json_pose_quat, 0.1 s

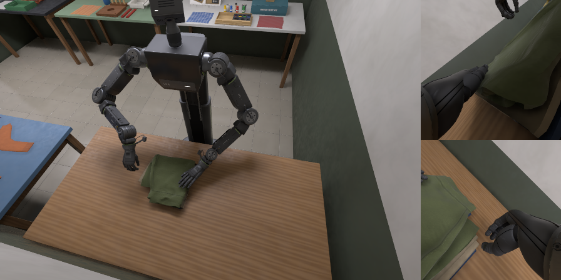R 508 -162 127, 6 6 -100, 99 15 7, 13, tips 13 26 105, 17 51 106, 3 52 106, -10 52 103, -23 53 92. L 484 119 14, 38 -25 -89, -74 50 -45, 24, tips 42 -88 63, 23 -119 83, 4 -129 86, -16 -121 80, -34 -103 71. Base. Camera 878 363 1045, -55 -15 -82, -21 98 -4
{"right": {"position": [0.508, -0.162, 0.127], "rotation": [0.003, 0.651, 0.758, 0.044], "gripper": 0.013, "thumb": [0.013, 0.026, 0.105], "index": [0.017, 0.051, 0.106], "middle": [0.003, 0.052, 0.106], "ring": [-0.010, 0.052, 0.103], "little": [-0.023, 0.053, 0.092]}, "left": {"position": [0.484, 0.119, 0.014], "rotation": [0.111, -0.455, 0.859, -0.205], "gripper": 0.024, "thumb": [0.042, -0.088, 0.063], "index": [0.023, -0.119, 0.083], "middle": [0.004, -0.129, 0.086], "ring": [-0.016, -0.121, 0.080], "little": [-0.034, -0.103, 0.071]}, "base": [0.000, 0.000, 0.000]}

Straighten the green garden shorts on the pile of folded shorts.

{"right": {"position": [0.517, -0.147, 0.122], "rotation": [-0.007, 0.613, 0.790, 0.033], "gripper": 0.009, "thumb": [0.013, 0.027, 0.105], "index": [0.017, 0.049, 0.106], "middle": [0.003, 0.049, 0.106], "ring": [-0.010, 0.049, 0.103], "little": [-0.023, 0.050, 0.092]}, "left": {"position": [0.492, 0.118, 0.032], "rotation": [0.098, -0.497, 0.845, -0.173], "thumb": [0.046, -0.088, 0.063], "index": [0.023, -0.120, 0.082], "middle": [0.003, -0.129, 0.086], "ring": [-0.015, -0.123, 0.079], "little": [-0.034, -0.103, 0.072]}}
